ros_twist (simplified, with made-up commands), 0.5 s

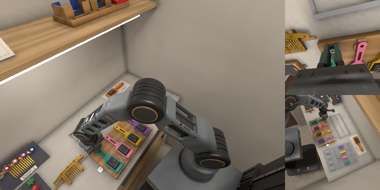R 461 275 51, 1 1 -100, 17 -98 -1, 14. Base. Camera 89 321 759, 47 -49 -73, -71 -70 1

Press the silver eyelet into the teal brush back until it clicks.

twist: {linear: {x: 0.000, y: 0.000, z: 0.004}, angular: {x: 0.00, y: 0.00, z: 0.00}}
gripper: {position: 0.024}
cmd_vel: {linear: {x: 0.000, y: 0.000}, angular: {z: 0.000}}
